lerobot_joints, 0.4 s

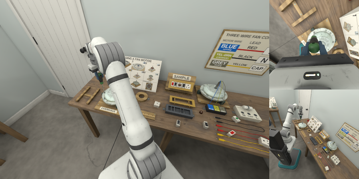R joints 5 37 72 0 70 -19, 694 -59 223, 1 0 -100, 23 -97 1, 31. Torso joints 466. Base. Head -35 43. Camera -9 103 706, 60 -42 -68, -57 -82 0
{"j1.pos": 5.3, "j2.pos": 37.5, "j3.pos": 71.9, "j4.pos": -0.1, "j5.pos": 70.0, "j6.pos": -18.6, "grip.pos": 28, "t1.pos": 466.4, "forward.pos": 0.0, "left.pos": 0.0, "turn_left.pos": 0.0, "pan.pos": -34.8, "tilt.pos": 42.6}

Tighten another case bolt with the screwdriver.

{"j1.pos": 5.6, "j2.pos": 37.8, "j3.pos": 71.9, "j4.pos": 0.3, "j5.pos": 70.0, "j6.pos": 37.7, "grip.pos": 20, "t1.pos": 466.1, "forward.pos": -0.3, "left.pos": 0.0, "turn_left.pos": 0.0, "pan.pos": -34.8, "tilt.pos": 42.6}
